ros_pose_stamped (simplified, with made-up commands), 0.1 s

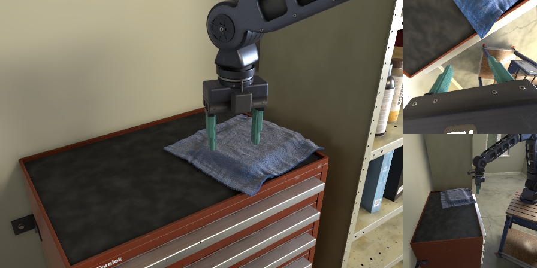R 525 495 1135, 0 0 -100, 30 -95 0, 77. Camera -139 513 1496, 88 6 -46, 6 -100 -2
pose: {position: {x: 0.5250, y: 0.4948, z: 1.1350}, orientation: {x: -0.988, y: -0.152, z: 0.001, w: 0.000}}
gripper: {position: 0.0771}

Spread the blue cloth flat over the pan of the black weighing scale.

finished: true
